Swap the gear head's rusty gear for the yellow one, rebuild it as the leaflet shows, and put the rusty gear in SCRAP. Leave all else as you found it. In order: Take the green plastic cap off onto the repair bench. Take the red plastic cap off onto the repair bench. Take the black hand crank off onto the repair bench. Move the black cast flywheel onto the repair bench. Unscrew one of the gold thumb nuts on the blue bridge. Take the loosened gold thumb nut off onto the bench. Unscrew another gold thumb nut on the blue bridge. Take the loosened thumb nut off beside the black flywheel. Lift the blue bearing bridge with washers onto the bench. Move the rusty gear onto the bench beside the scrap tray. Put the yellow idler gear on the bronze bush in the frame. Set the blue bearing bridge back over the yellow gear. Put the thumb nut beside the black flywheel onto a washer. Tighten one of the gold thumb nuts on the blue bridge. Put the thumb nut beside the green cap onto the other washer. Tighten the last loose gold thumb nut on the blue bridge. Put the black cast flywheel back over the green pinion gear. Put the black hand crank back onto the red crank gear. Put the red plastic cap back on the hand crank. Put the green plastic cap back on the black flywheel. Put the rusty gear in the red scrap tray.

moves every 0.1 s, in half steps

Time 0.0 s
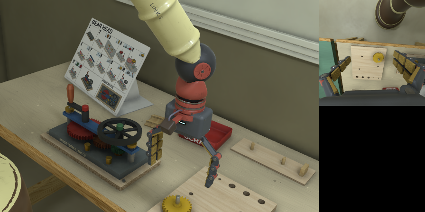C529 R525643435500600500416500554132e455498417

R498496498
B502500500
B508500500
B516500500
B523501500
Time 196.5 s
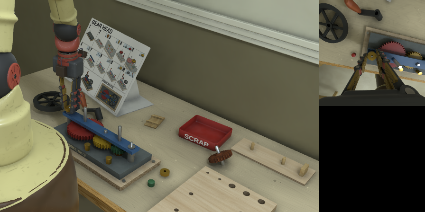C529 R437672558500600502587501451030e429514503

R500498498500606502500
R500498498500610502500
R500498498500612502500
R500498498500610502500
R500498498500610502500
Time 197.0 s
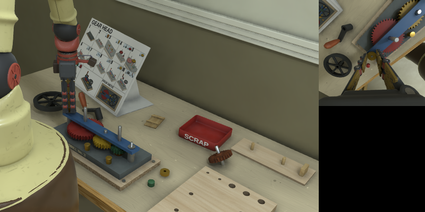C529 R437672558501600501503501400029e429514503

R500498498500610502500
R500498498500610502500
R500498498500610502500
R500498498500610502500
R500498498502610502500
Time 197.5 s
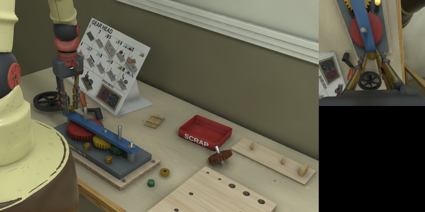C529 R437672558501600501415501447029e429514503

R500498498503612503500
R500498498501612504500
R500498498500610502500
R500498498500610502500
R500498498502610502500
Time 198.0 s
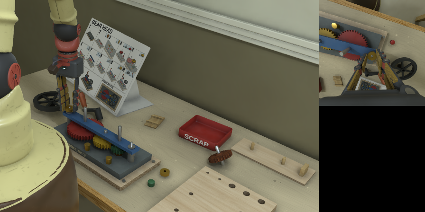C529 R437672558501600501412500547029e429514503

R500498498502610502500
R500498498502610502500
R500498498503610503500
R500498498503610503500
R500498498502610502500
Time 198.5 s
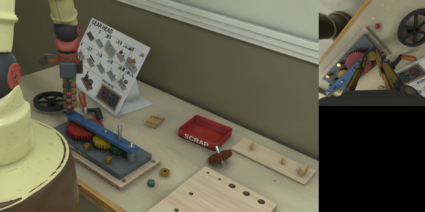C529 R437672557500600501496499600029e429514503

R500498498502610500500
R500498498502610502500
R500498500502610502500
R500498500500612502500
R500498500500610502500
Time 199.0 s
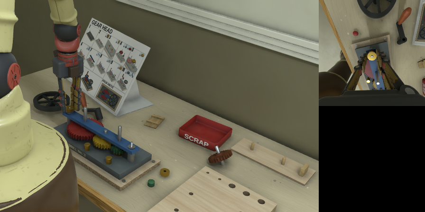C529 R437672557500600501584499554029e429514503

R500498500500602502500
R500498498500564500500
hold
R500498498502504500500
Re505502513
